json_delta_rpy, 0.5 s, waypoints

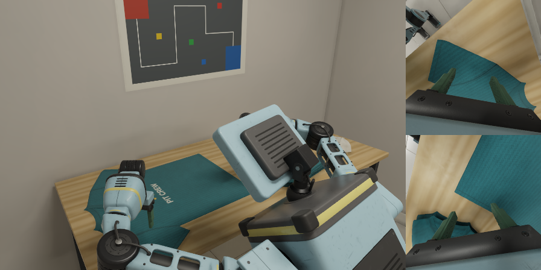R 605 -245 127, 0 0 -100, 78 63 0, 78. L 573 316 102, 0 0 -100, 78 62 0, 78. Base. Camera -222 652 779, 72 -57 -39, -62 -78 -2

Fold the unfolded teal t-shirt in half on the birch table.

{"right": {"position": {"x": 15.4, "y": 0.5, "z": -28.3}, "rotation": {"roll": -0.1, "pitch": 0.1, "yaw": -17.9}, "grip": 0.64}, "left": {"position": {"x": 48.4, "y": 23.8, "z": -21.4}, "rotation": {"roll": -0.1, "pitch": -0.2, "yaw": -17.9}, "grip": 0.64}}
